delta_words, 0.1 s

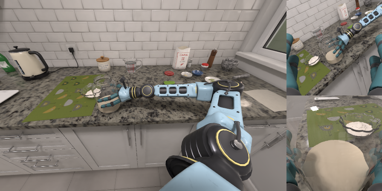R -188 330 435, -97 21 14, 15 0 99, 112, tips 18 -70 128, 19 73 126, -19 71 128, -19 -69 130. L -292 98 85, 52 7 85, 78 35 -51, 112, tips 19 66 131, 19 -66 131, -19 -66 131, -19 66 131. Camera 1327, 0 61 79, 100 0 0

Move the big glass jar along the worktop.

R right 2 tipaway 0t500484490i500519489m500513491r500485490 L right 0
